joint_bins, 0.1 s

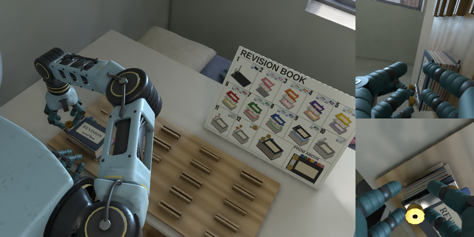R joints 98 -19 -111 69 106 -71 119, 377 165 89, 0 0 -100, 82 -57 0, 29, tips 19 -23 131, 19 22 131, -19 18 130, -19 -18 130. L joints 10 32 -104 127 -82 -98 97, 266 45 105, 99 -7 -10, -11 -17 -98, 17, tips 19 17 131, 19 -16 131, -19 -16 131, -19 16 131. Torso joints 672. Base. Camera -67 -373 897, 60 24 -77, 47 -88 9

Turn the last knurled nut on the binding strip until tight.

128 128 128 128 128 128 126 66 128 128 128 128 128 128 128 130 129 128 127 128 128 128 128 128 128 128 128 39 128 128 128 128 128 128 128 128 128 128 128 128 128 128 128 128
